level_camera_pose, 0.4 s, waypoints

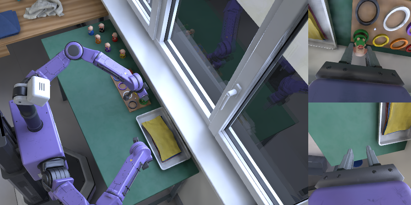R 109 1538 526, 12 99 7, 87 -14 47, 40. L 118 1597 963, 33 93 18, -47 0 88, 39. Base. Camera 2410, 9 86 50, 99 -11 0
R527884382512599507587486547040 L530899491533593518453500588039 B500500500

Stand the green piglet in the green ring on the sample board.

L529900491533593518453500588035
